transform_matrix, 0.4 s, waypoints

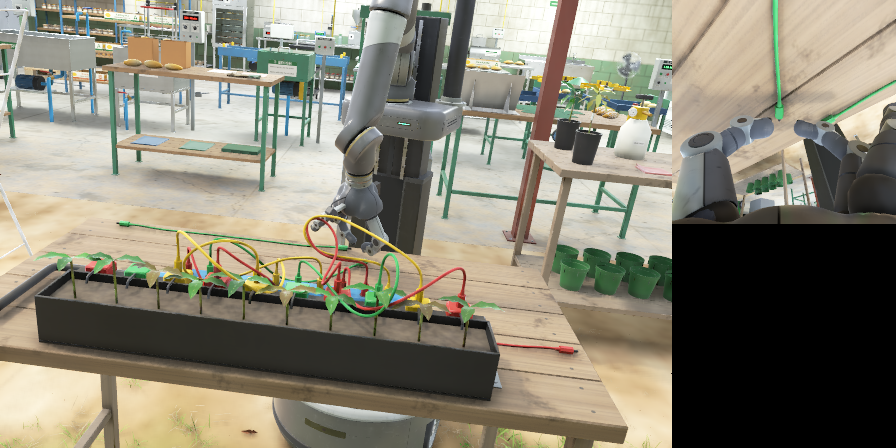R 425 96 53, -25 0 -97, -37 -93 9, 24, tips 0 -25 158, 30 125 157, 0 23 160, -30 125 157. Base. Camera 1640 534 572, -87 -36 -34, -41 91 9
matrix: 0.897 -0.367 -0.245 0.425 -0.377 -0.926 0.005 0.096 -0.229 0.088 -0.969 0.053; gripper: 0.024; thumb: 0.000 -0.025 0.158; index: 0.030 0.125 0.157; middle: 0.000 0.023 0.160; ring: -0.030 0.125 0.157
base: 0.000 0.000 0.000

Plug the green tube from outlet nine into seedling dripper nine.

matrix: 0.902 -0.359 -0.241 0.426 -0.369 -0.930 0.005 0.095 -0.226 0.085 -0.970 0.003; gripper: 0.025; ring: -0.030 0.124 0.157
